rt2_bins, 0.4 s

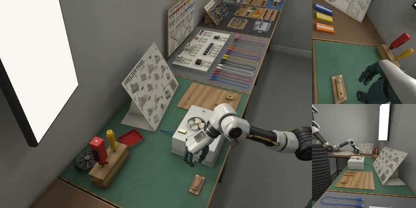R 575 -239 108, 0 0 -100, 97 24 0, 19, tips 15 30 124, 24 64 126, 6 64 125, -10 40 66, -21 39 59. Base. Camera 736 376 927, -2 -76 -64, -100 5 -3

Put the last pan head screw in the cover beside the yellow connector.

0 129 158 97 128 127 131 202 128 128 128 128 128 128 128 128 128 128 128 128 128 128 128 128 128 128
